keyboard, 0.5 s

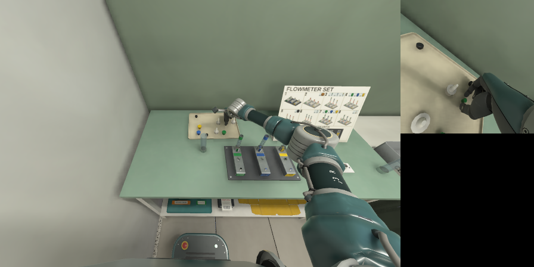R 159 603 597, 1 100 0, 1 0 100, 7, tips 15 31 125, 15 63 126, 6 44 74, -10 40 66, -21 39 60. Base. Camera 1477, 0 77 64, 100 0 0

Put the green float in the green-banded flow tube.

> f2 x7 thumb 0 5 -2 index 0 -5 -1 little 0 0 -1
